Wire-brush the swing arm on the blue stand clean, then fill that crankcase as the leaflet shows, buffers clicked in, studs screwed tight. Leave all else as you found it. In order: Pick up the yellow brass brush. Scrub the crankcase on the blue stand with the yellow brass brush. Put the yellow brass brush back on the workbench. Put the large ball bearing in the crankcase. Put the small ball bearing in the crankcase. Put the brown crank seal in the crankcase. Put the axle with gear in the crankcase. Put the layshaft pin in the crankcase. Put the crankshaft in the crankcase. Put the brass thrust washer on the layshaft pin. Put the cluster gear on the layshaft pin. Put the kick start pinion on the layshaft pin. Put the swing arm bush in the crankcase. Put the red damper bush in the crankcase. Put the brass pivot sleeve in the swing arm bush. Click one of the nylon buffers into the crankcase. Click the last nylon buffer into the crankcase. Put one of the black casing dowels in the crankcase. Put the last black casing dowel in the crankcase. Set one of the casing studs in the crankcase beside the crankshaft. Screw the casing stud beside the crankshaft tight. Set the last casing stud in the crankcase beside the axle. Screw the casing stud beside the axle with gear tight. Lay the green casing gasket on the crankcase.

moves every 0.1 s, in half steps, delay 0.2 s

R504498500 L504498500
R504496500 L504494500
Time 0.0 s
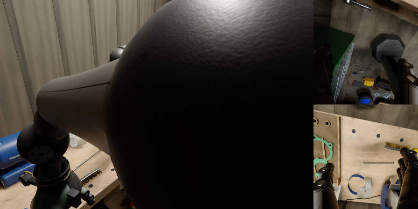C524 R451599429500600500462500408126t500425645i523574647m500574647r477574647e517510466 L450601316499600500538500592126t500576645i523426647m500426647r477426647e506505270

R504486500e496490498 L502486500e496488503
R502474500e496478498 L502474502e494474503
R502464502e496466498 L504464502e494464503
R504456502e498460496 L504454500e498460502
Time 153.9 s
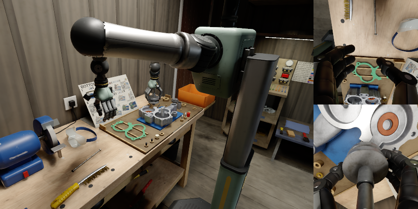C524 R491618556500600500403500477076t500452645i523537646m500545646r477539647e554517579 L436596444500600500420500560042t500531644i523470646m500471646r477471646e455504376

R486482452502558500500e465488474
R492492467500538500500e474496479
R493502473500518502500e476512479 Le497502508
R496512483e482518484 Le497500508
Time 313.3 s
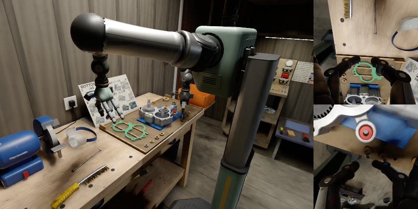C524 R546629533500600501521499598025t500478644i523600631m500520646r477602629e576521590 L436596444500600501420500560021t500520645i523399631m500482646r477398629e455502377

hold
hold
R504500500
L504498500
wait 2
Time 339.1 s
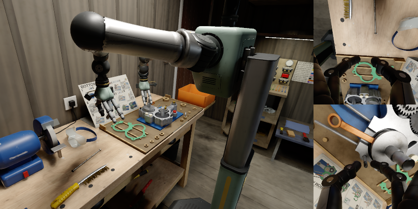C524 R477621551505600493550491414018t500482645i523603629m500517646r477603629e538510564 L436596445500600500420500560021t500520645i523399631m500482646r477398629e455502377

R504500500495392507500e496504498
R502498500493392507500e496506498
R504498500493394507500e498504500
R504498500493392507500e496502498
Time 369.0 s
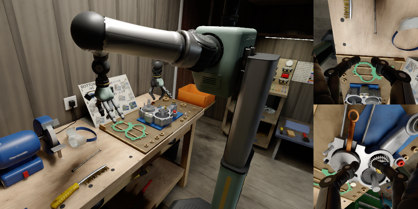C524 R502614549504600496599496516024t500478645i523603629m500520647r477599632e559510582 L436596445500600500420499560021t500520645i523399631m500482646r477398629e455502377

R602520488500458502500e554500523
R604520488502456504500
R604520490502458504500
R604520490500458502500
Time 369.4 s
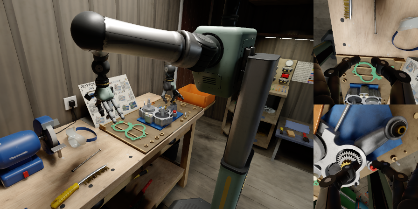C524 R526619546503600498587498550024t500478645i523603629m500520647r477603629e575511590 L436596444500600500420500560021t500520645i523399631m500482646r477398629e455502377

R598520490500460502500
R582520490500464502500e565532514
R557520493500474502500e553534510
R537524496500486500500
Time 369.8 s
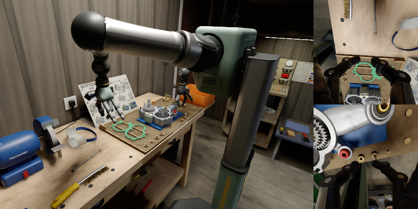C524 R548623544500600500567500574024t500478645i523603629m500520647r477602629e590515593 L436596445500600500420499560021t500520645i523399631m500482646r477398629e455502377

R516526498e510524501
R506518499e506524499
R502506500e504510500
hold
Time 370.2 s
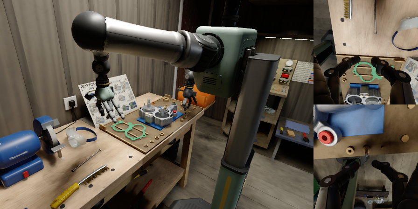C524 R554628544500600500560500580024t500478645i523603629m500520647r477602629e594520594 L436596445500600500420499560021t500520645i523399631m500482646r477398629e455502377

hold
hold
hold
R500500498
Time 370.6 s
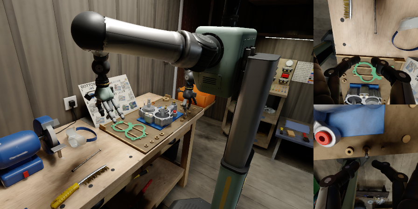C524 R554629544500600500560500580024t500478645i523603629m500520647r477602629e595521594 L436596445500600500420499560021t500520645i523399631m500482646r477398629e455502377

hold
hold
hold
R499510506
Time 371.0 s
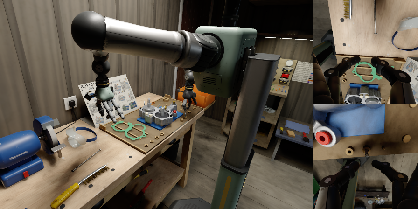C524 R554629544500600500560500580024t500478645i523603629m500520647r477602629e594521594 L436596445500600500420499560021t500520645i523399631m500482646r477398629e455502377

R499522510
R501528508
R502528504
R502526502
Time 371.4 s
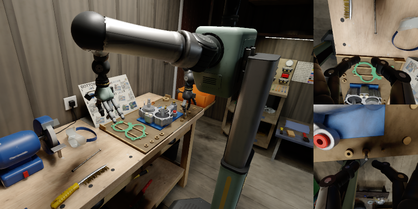C524 R553632545500600500560500580024t500478645i523603629m500520647r477602629e595523594 L436596444500600500420499560021t500520645i523399631m500482646r477398629e455502377

R502520498
R502512498
hold
hold
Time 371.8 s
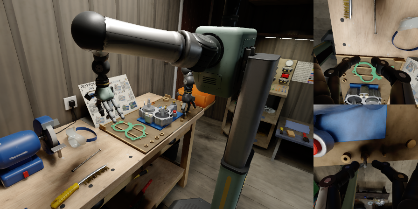C524 R553638545501600500560500580024t500478645i523603629m500520647r477602629e594526593 L436596445500600500420499560021t500520645i523399631m500482646r477398629e455502377

hold
Rt500503500m500497500
Rt500504500m500495500
Rt500504500
Rt500504500m500495500
Rt500504500m500495500
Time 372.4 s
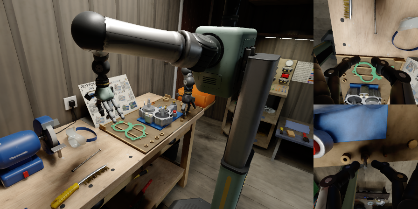C524 R553638545500600500560500580020t500480645i523603629m500518647r477602629e594526593 L436596445500600500420499560021t500520645i523399631m500482646r477398629e455502377

Rt500504500m500495500
Rt500504500m500495500
Rt500504500m500495500
Rt500504500m500495500
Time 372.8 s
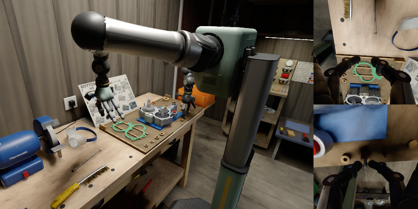C524 R553638545500600500560500580010t500484645i523603629m500512647r477602629e594526593 L436596445500600500420499560021t500520645i523399631m500482646r477398629e455502377

Rt500499500m500499499
Rt500503499i500499501m500493497r500499501
Rt500507497i500496504m500487494r500495505
Rt500511495i500492506m500484492r500494505
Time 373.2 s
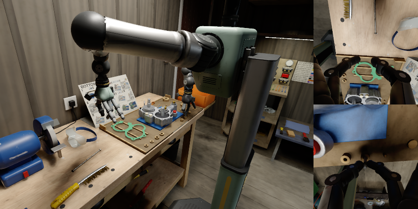C524 R553638545500600500560500580005t500487645i523603629m500509647r477602629e594526593 L436596445500600500420499560021t500520645i523399631m500482646r477398629e455502377

Ri500492506m500486493r500494505
R502492500i500494505m500485493r500492506
R502482500t500510496i500493505r500495504
R502472498t500508497m500488495
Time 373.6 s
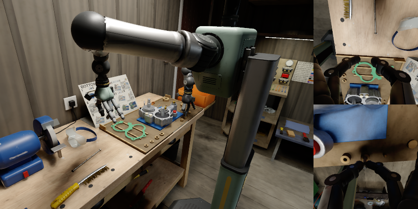C524 R553638545500600500560500580002t500487644i523596635m500507646r477595636e594526593 L436596445500600500420500560021t500520645i523399631m500482646r477398629e455502377

R502468498t500505498i500493504m500493497r500499501
R491460491t500504499i500495503m500494498r500501500
R477454477i500496502r500501499
R460450463i500496502m500493497r500502498
